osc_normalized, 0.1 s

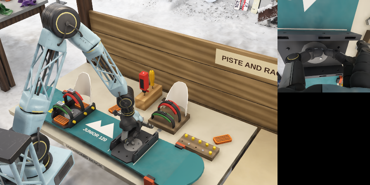R 475 -268 71, 10 -3 -99, 95 -30 10, 1, tips 0 -15 157, 30 108 169, 0 10 161, -30 113 167. Base. Camera -652 -810 1239, 75 33 -58, 36 -93 -6

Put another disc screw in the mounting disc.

[-0.005, 0.002, 0.003, 0.000, 0.000, 0.000, 1.00, 0.000, 0.000, 0.000, 0.000, 0.000, 0.000, 0.000, 0.000, 0.000, 0.000, 0.000, 0.000, 0.000, 0.000, 0.000]
